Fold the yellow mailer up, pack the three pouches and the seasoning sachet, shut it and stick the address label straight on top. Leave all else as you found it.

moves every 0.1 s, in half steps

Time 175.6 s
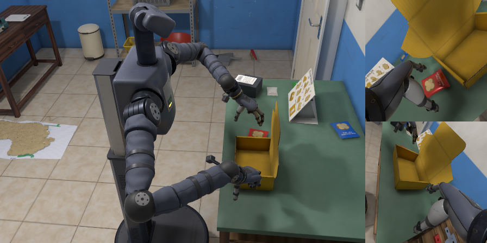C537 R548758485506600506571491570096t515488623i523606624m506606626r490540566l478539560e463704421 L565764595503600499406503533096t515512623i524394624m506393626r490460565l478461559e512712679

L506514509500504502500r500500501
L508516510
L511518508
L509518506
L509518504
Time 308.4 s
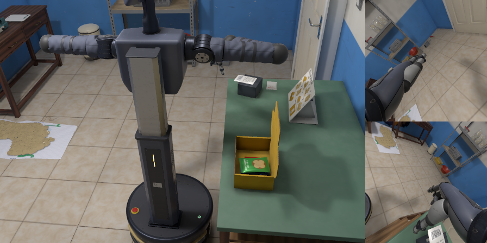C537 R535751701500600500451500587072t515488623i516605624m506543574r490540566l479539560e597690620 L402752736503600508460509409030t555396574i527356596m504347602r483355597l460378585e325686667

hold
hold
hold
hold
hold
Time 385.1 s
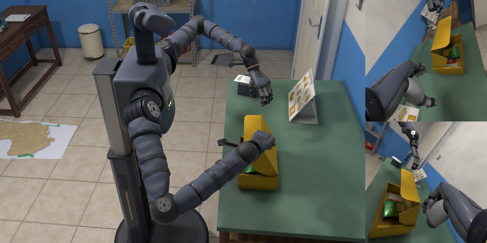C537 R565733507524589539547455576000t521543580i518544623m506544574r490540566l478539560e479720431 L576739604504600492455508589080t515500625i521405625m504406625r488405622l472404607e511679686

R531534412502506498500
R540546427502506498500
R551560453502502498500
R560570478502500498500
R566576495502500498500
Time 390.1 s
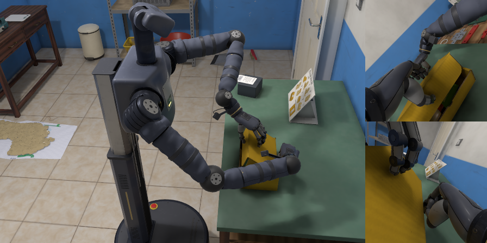C537 R592776541490590543539463585000t521543580i518544623m506544574r490540566l478539560e517735475 L562755544518597487420522555058t515490624i521418625m504418625r488417622l472415609e551679636

L506520499498500498500e500518498
Rt500501500
Lt500494501
hold
hold
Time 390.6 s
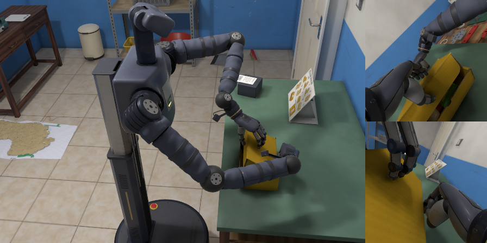C537 R592775541490590543539463585000t521543580i518544623m506544574r490540566l478539560e517735475 L562756544519597486420523555057t515490625i521418625m504418625r488417622l472415609e551681636

Rt500502500 Lt499494500
Ri499502501 Lt499493500
Ri499503501 L506506499499500496500
L504514501497500493500
Ri500502501 L500520502496502491500
L498520502494502489500t499494499
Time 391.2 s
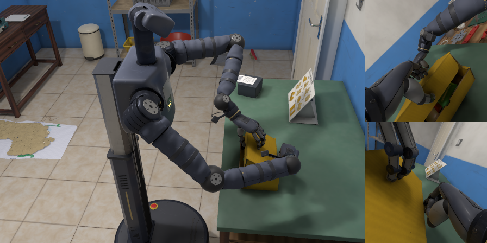C537 R592775541490590543539463585000t521545580i517547624m506544574r490540566l478539560e517735475 L561758544522596484421527555055t515488625i521418625m504418625r488417622l472415609e551685637

L495520503492502488500t499495499
L495520503494500491500
L495520503495500493500
Rt501499500 L496518501497502493500t500497500
L489514504500498498500t500498500
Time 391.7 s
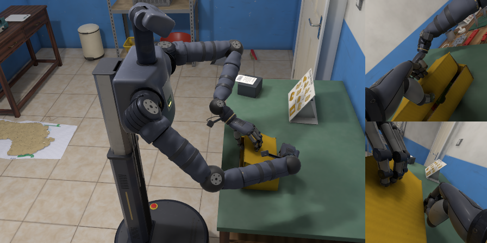C537 R592776541490590543539463585000t521545580i518548625m506544574r490540566l478539560e517735475 L559762544529593478425537555055t515487624i521416625m504418625r488417622l472415609e550693639

L478510510504488503500i500502500e503512486
Rt500499500 L471506510508486510500i500504500e506500479
L474506507516494522500t499498500m500503500
L479506504521500529500t500502500i500505500
L483508503521500529500t500503500i500505500
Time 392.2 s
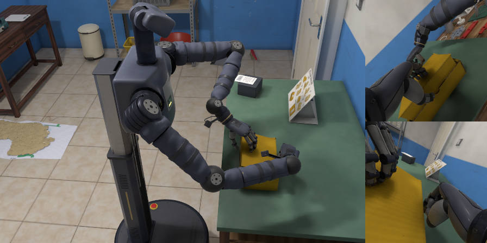C537 R592776541490590543539463585000t521544580i518548625m506544574r490540566l478539560e517735475 L553764546517598489417521552054t515486624i521417625m504416626r488417622l472415609e551691635

L487512501517500526500t500503500m501503499
L492514498514500523500
Rt499500500 L494518499511500517500i501503500e504488480
L496520499m500499500
L498518500502500502500i501502500
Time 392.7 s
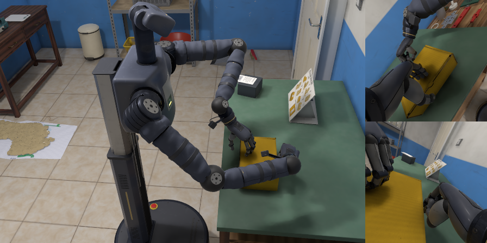C537 R592776541490590543539463585000t521544580i518548625m506544574r490540566l478539560e517734475 L550768547501600500415500553054t515488624i521420625m505419625r488417622l472415609e553687631

L498514502i500501500
L500508502i500500501
Rt501500500 Li500499500
L500502500
Li499498500
hold
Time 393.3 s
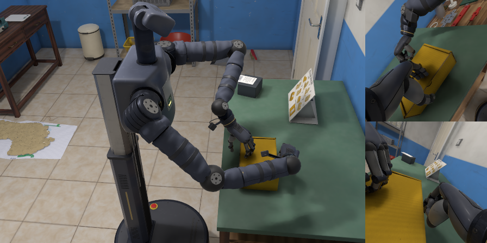C537 R592776541490590543539463585000t521544580i518548625m506544574r490540566l478539560e517734475 L550770547500600500415500553054t515488624i522420625m504418625r488417622l472415609e552689631

R511496498 L500490500
R532492494 L500472500i499498500
R532480472501504494500 L500458500
R509468437501514484500 L502454500i500500499e501464504
R488460410501522478500 L508464520498500498500i501500500
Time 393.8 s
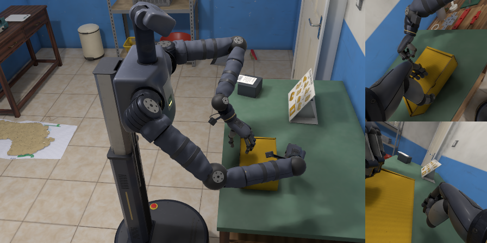C537 R598772534497590544541461583000t521544580i518548625m506544574r490540566l478539560e516733472 L550762547500600500415500553055t515488624i520418625m504418625r488417622l472415609e553684632

R480456402501524474500 L521482555497500495500
R477458403499524473500e420506412 L533496589495502493500e464486603
R474466411499524475500e416502421 L538502602495502493500e452488611
R462476418500512482500e424498435 L538502602495500493500e443492609
R445490421495492493500 L537502598495500493500e433496607
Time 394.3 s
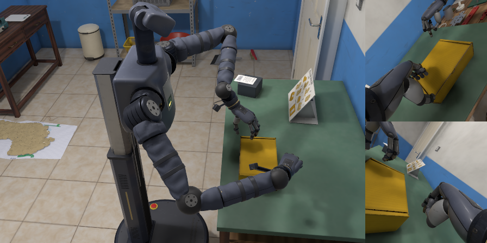C537 R592762509525587542546451574000t521544580i518548625m506544574r490540566l478539560e495735449 L558760569506600496416507553055t515488624i521418626m504418625r488417622l472415609e542680657

R432500423491480502500 L536502593495502493500e422510602
R425508429491478506500 L538502594496502491500e414514597
R439508450492482507500 L537502596496500491500e410516588
R468504479 L537500598495500493500e411512573
L529500576495500495500
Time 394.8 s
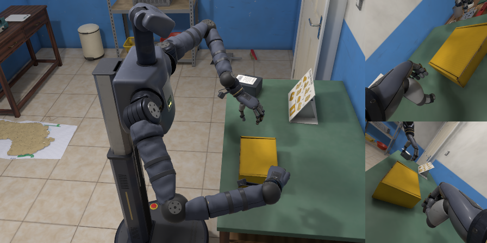C537 R576762494517591539536458583000t521544580i518548625m506544574r490540566l478539560e485731440 L568760594513599492417516554055t515488624i521418626m504418625r488417622l472415609e519683682

L515502536
L505502507
hold
hold
hold
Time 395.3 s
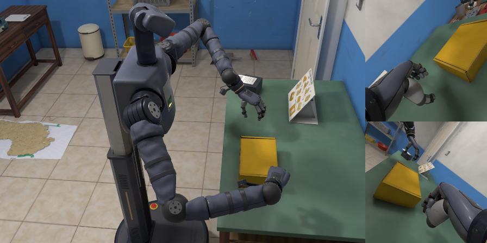C537 R576763494517591539536458583000t521544580i518548625m506544574r490540566l478539560e485730440 L571761599514599490417517554055t515488624i521418626m504418625r488417622l472415609e515683684

hold
R502500502
hold
hold
hold
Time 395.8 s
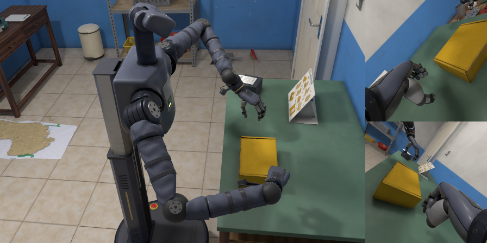C537 R576763494517591539536458583000t521544580i518548625m506544574r490540566l478539560e485731440 L570761599514599490417517554055t515488624i521418626m504418625r488417622l472415609e515683684

hold
Lt500501500i499499500
Lt500506501i498493501m500510497r500507498l501501501
Lt500514501i496485500m500529481r500527487l502516499
Lt501516500i496484499m501535462r501538468l506540484
Lt500517498i496485498m502524460r502533456l506543461
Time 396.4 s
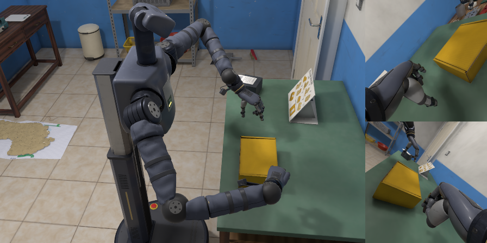C537 R576763494517591539536458583000t521544580i518548625m506544574r490540566l478539560e485731440 L570761599514599490417517554062t515504625i517401625m505452595r489452598l477448600e515683684

Lt500511498m501509475r502515461l504525457
Lm501503490r501503478l501505470
Lm500501494
Lm500500495r500500498
Lm500499497r500500499l500500498
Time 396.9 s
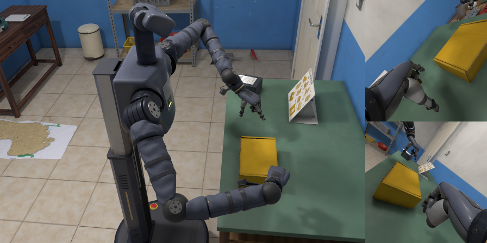C537 R576763494517591539536458583000t521544580i518548625m506544574r490540566l478539560e485731440 L570761599514599490417517554071t515512623i515396624m506457575r490460567l479461561e515683684

hold
R500496500 L498498510500500498500t500490501i500506501
R500484500 L489490541499500496500t500484501i500512501
R500474500 L483482570495498493500t500485501i500511500
R498470502 L480480584493498492500t500488500i500507499
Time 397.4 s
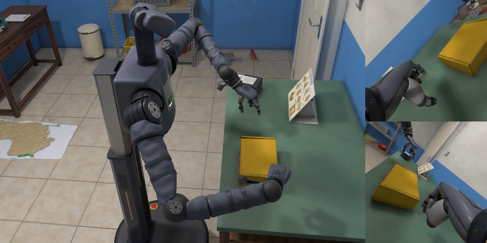C537 R576759494517591539536458583000t521544580i518548625m506544574r490540566l478539560e486730439 L568758609518598489418521552049t515496624i515409626m506456574r490460566l478461560e505683690

R498470502 L480482584495498493500t500486500i500509499
R500472500 L483482582495498493500t500487500i500512500
R500472498 L483482580495498493500t500488500i500512500
R500472498 L483482580495498493500t500491500i500512500
R500474500 L482484578497500493500t500501500i500502500
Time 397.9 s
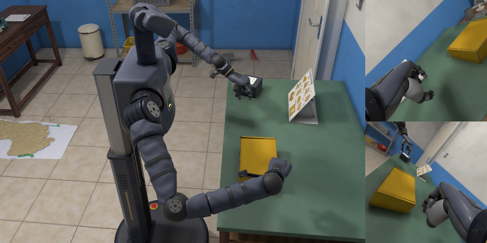C537 R576751494517591539536458583000t521544580i518548625m506544574r490540566l478539560e486727438 L564753631525596485418529550023t515479624i515426625m506456574r490460566l478461560e475687696

L484488568497500493500t501495499i501508499m500500499r500500498l500499499
R500496500 L490490557497498495500t500498500i500505500m500501500r500500499l500499500
L493490554499498496500t500497500m500500501
L492490556499498496500t500496500i500503500m500500501l501500500e456496497
L490490557497500495500t501487497i501512497m500500497r500499498l501500498
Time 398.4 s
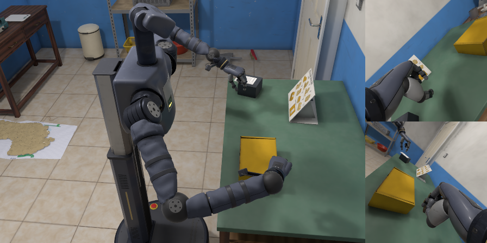C537 R576750494517591539536458583000t521544580i518548625m506544574r490540566l478539560e486727437 L561750648530594483419534548015t515475624i516432625m506457574r490460565l479461559e461683696

L489490561497500493500t500499500i499500500m500499500r500500501l501500500
L489490571495500493500i499496501m500500501
L490492580495498493500
L491494582495498493500
L491496584495498493500
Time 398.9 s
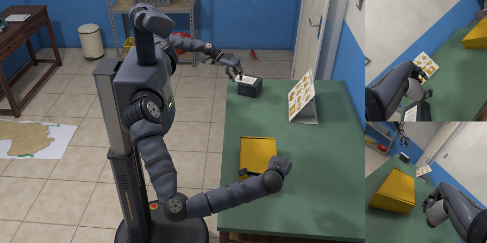C537 R576750494517591539536458583000t521544580i518548625m506544574r490540566l478539560e486727437 L559748668536591480421542545016t515475624i515431626m506457575r490460566l479461560e447695692

L493498584495498493500t500501500
L493498584496498491500e493548484
L493500584496498491500e501546486
L495500585495498493500e510534492
L494500587497498493500
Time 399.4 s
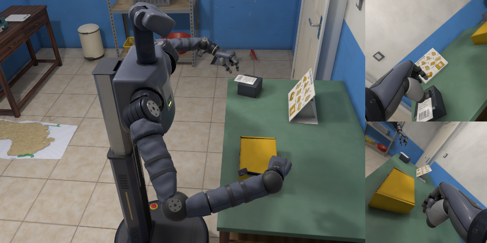C537 R576750494517591539536458583000t521544580i518548625m506544574r490540566l478539560e486726438 L557747691544587476424550542017t515475624i515431626m506457575r490460566l479461560e446707688

L495496585497498493500
L495496585495498493500
L495498585495498493500
L495498585497498493500
L495498574497498495500e544514505
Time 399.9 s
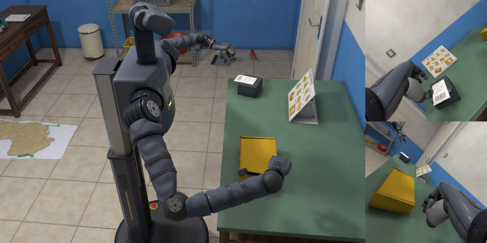C537 R576750494517591539536458583000t521544580i518548625m506544574r490540566l478539560e486726438 L555746714550582474427557538017t515476624i515431626m506457575r490460566l479461560e454711689

L497500542498498498500
hold
hold
hold
hold
hold
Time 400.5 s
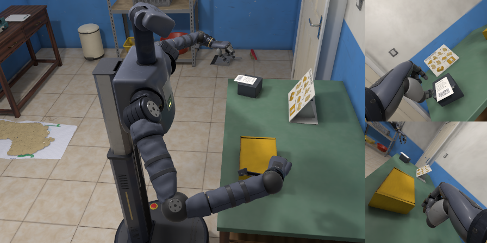C537 R576750494517591539536458583000t521544580i518548625m506544574r490540566l478539560e486726437 L555746717551582474427557538017t515476624i515431626m506457575r490460566l479461560e458712690

hold
R500500498
hold
hold
hold
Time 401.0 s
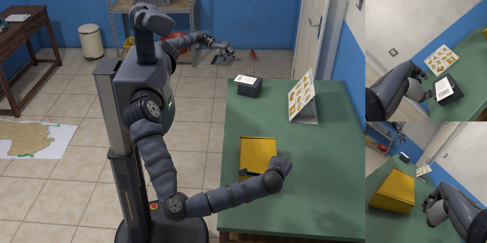C537 R576750494517591539536458583000t521544580i518548625m506544574r490540566l478539560e486726437 L555746717551582474427557538017t515476624i515431626m506457575r490460566l479461560e458712690

R500502500 L500502500
R500514500e502512500 L500512500e502516498
R500530500e502528500 L500528500e500532498
R500540500e500538500 L500538500e500540500
R500536500e500538498 L500536500e500538500
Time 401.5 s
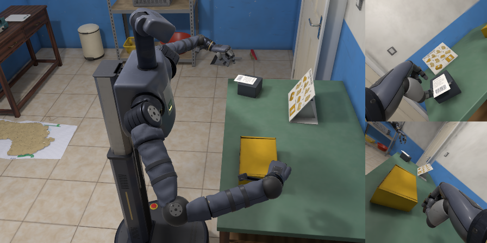C537 R576757494517591539536458583000t521544580i518548625m506544574r490540566l478539560e486731438 L555753717551582474427557538017t515476624i515431626m506457575r490460566l479461560e458718689

R500524500e500526498 L500524500e500526500
hold
hold
hold
L500502500
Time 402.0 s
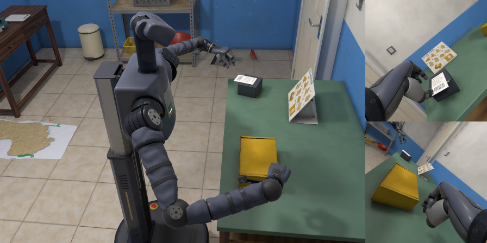C537 R576759494517591539536458583000t521544580i518548625m506544574r490540566l478539560e486734437 L555755717551582474427557538017t515476624i515431626m506457575r490460566l479461560e458721689

R500502500
hold
L497502505500498502500
L495508515501492506500
L490516527503486513500
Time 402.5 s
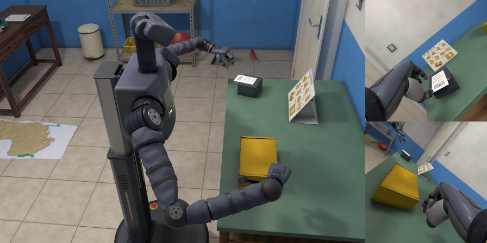C537 R576759494517591539536458583000t521544580i518548625m506544574r490540566l478539560e486735437 L555756720549584476424555535017t515476624i515431626m506457575r490460566l479461560e458721689

L486522538506480520500
L481526551507472524500
L474526564509466526500
L468524575513462527500
L464520584517456528500
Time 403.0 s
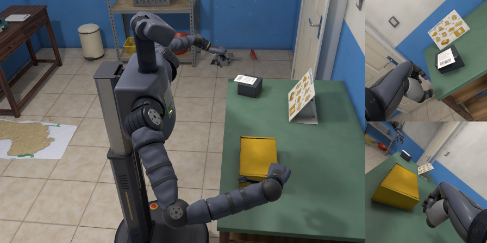C537 R576759494517591539536458583000t521544580i518548625m506544574r490540566l478539560e486735437 L547764737532595496406532513017t515476624i515431626m506457575r490460566l479461560e454714691

L462514594519452524500
L461502600525452519500
L462488602529454516500
L467474601533456509500
L474458597536460501500
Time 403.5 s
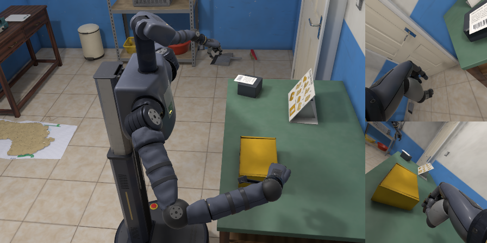C537 R576759494517591539536458583000t521544580i518548625m506544574r490540566l478539560e486735437 L536761766513595529405520477017t515476624i515431626m506457575r490460566l479461560e453703693

L484446587540468496500
L497438571541476490500e511444508
L513434556538486485500e515446507
Re502500500 L527436538534496483500e522456504
Re502500500 L534440521530504482500e524458503
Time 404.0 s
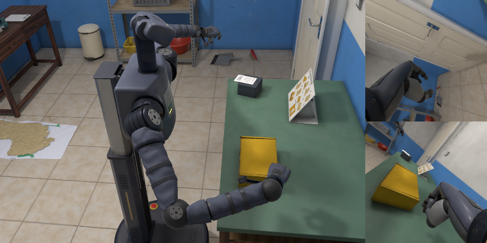C537 R576759494517591539536458583000t521544580i518548625m506544574r490540566l478539560e486735437 L539744782517578560412540473017t515476624i515431626m506457575r490460566l479461560e456690695

L542448503526512481500e524466501
L545456489520518482500e522474503
L547468479514522482500e522480501
L545478471509524486500e524486503
L540484465504524489500e520486502
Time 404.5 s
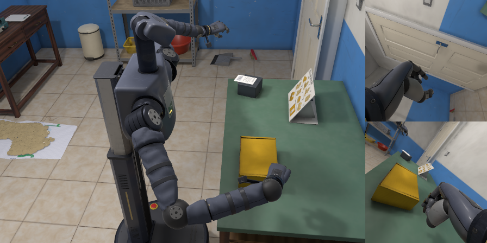C537 R576759494517591539536458583000t521544580i518548625m506544574r490540566l478539560e486735437 L552734778540564565417556496017t515476624i515431626m506457575r490460566l479461560e462683695

L532492466502522492500
L525498468499520494500
L518500473499516496500
L512500482498510498500
L506500491
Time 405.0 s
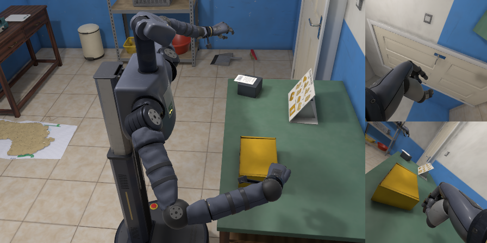C537 R576759494517591539536458583000t521544580i518548625m506544574r490540566l478539560e486735437 L558733770552563558420559508017t515476624i515431626m506457575r490460566l479461560e464681695

L500500498500502498500
hold
L500500500500500500500
L500500500
L498504489498504502500
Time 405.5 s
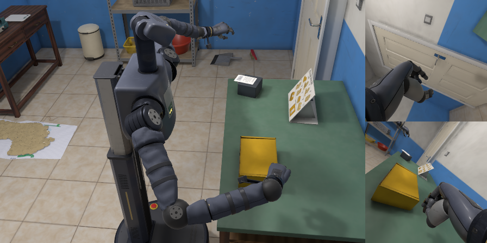C537 R576759494517591539536458583000t521544580i518548625m506544574r490540566l478539560e486735437 L558733770552563558420559508017t515476624i515431626m506457575r490460566l479461560e464681695

L493514466490516500500
L489524445482528500500
L489528436477532501500
L491530435477532501500
L491530435478532499500
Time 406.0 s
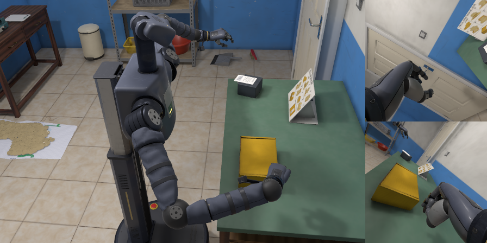C537 R576759494517591539536458583000t521544580i518548625m506544574r490540566l478539560e486735437 L556740754564570531423561518017t515476624i515431626m506457575r490460566l479461560e465678695

L491530435478532499500
L491530435477532501500
L491528437479532502500
L491528437480530500500
L493530435478530499500
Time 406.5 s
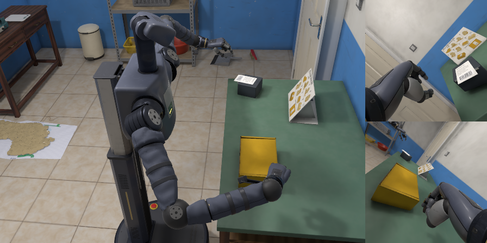C537 R576759494517591539536458583000t521544580i518548625m506544574r490540566l478539560e486735437 L554748735568573498430566527017t515476624i515431626m506457575r490460566l479461560e469680696

L493530437477532501500
L494532440480532500500
L497538444480530498500
L502552453479524492500
L508572471480512479500
